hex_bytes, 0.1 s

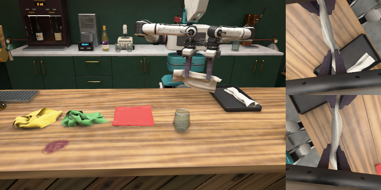R 277 405 1233, 1 100 4, -48 3 -88, 18. L 393 400 1180, 2 100 5, 46 -5 88, 10. Base. Camera 1463, 0 40 91, 100 -1 0

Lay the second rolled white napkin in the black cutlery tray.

8577BC7F78128128C4E6A7AB7DA7F27E97F08C4EF2800800800
